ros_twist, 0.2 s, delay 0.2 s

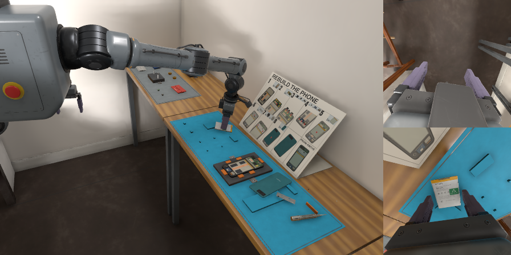R 306 -753 857, 4 11 -99, -94 35 0, 71. L 463 -22 891, 0 0 -100, 0 -100 0, 94. Base. Camera -787 -368 1572, 82 -17 -55, -18 -98 3

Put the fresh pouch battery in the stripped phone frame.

right_twist: {linear: {x: 0.000, y: 0.000, z: 0.000}, angular: {x: 0.00, y: 0.00, z: 0.00}}
right_gripper: {position: 0.071}
left_twist: {linear: {x: 0.000, y: 0.000, z: 0.000}, angular: {x: 0.00, y: 0.00, z: 0.00}}
left_gripper: {position: 0.094}
cmd_vel: {linear: {x: 0.000, y: 0.000}, angular: {z: 0.00}}
